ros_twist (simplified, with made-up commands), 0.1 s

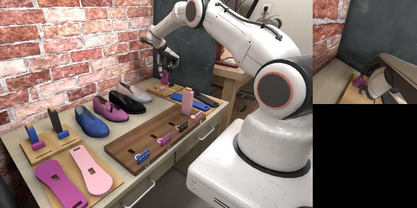R 770 -425 96, 8 1 -100, 2 -100 -1, 33, tips 21 40 177, 34 95 178, 8 93 178, -14 57 94, -30 56 85. Base. Camera 28 453 495, 60 -64 -48, -73 -68 0

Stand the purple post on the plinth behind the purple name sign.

twist: {linear: {x: -0.001, y: -0.001, z: -0.013}, angular: {x: 0.00, y: 0.00, z: 0.00}}
gripper: {position: 0.026}
thumb: {thumb_x: 0.001, thumb_y: 0.013, thumb_z: 0.000}
index: {index_x: 0.000, index_y: 0.000, index_z: 0.000}
middle: {middle_x: 0.000, middle_y: -0.014, middle_z: 0.000}
ring: {ring_x: 0.000, ring_y: 0.000, ring_z: 0.000}
little: {little_x: 0.000, little_y: 0.000, little_z: 0.000}
cmd_vel: {linear: {x: 0.000, y: 0.000}, angular: {z: 0.00}}
